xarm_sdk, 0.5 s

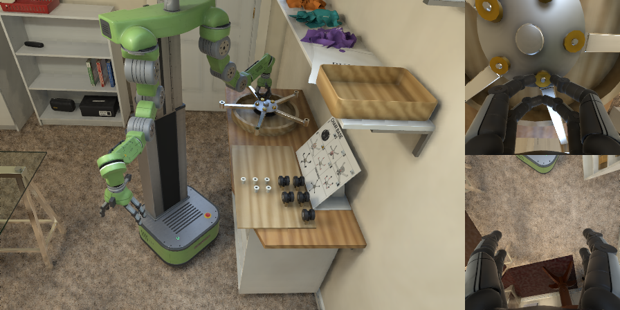R 325 -510 976, 0 0 -100, 86 52 0, 126, tips 18 -74 147, 18 74 147, -18 74 147, -18 -74 147. L 39 706 874, 0 0 -100, -70 -71 0, 19, tips 20 18 146, 18 -17 146, -18 -5 141, -18 5 142. Base. Camera 1109 -855 1978, -48 59 -65, 73 68 7
right.set_servo_cartesian([325.5, -510.1, 975.8, -179.9, 0.0, 121.2])
right.set_gripper_position(850)
right.move_thumb(18.4, -73.8, 146.7)
right.move_index(18.4, 73.7, 146.7)
right.move_middle(-18.4, 73.7, 146.7)
right.move_ring(-18.4, -73.7, 146.7)
left.set_servo_cartesian([39.0, 705.6, 873.8, -179.8, 0.0, -44.6])
left.set_gripper_position(128)
left.move_thumb(19.6, 17.8, 146.1)
left.move_index(18.4, -17.2, 146.2)
left.move_middle(-18.4, -4.7, 141.2)
left.move_ring(-18.4, 5.4, 141.6)
base.move(0.0, 0.0, 0.0)

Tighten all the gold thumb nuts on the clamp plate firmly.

right.set_servo_cartesian([325.2, -510.3, 975.6, -179.9, 0.0, 121.2])
left.set_servo_cartesian([38.2, 705.2, 875.6, -179.8, 0.1, -44.8])
left.set_gripper_position(184)
left.move_thumb(19.8, 23.1, 146.1)
left.move_index(18.4, -23.0, 146.3)
left.move_middle(-18.4, -11.6, 142.3)
left.move_ring(-18.4, 11.4, 142.7)
base.move(0.0, 0.1, 0.0)
